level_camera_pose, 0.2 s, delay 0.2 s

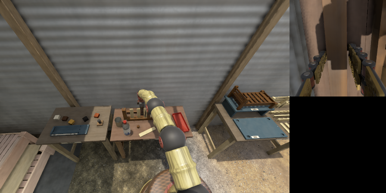R -30 1053 766, -1 100 0, 6 0 -100, 46. Camera 1082, 0 73 68, 100 0 0
R493763441499600500506500400046

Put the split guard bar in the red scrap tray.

R493763441499600501506501400054
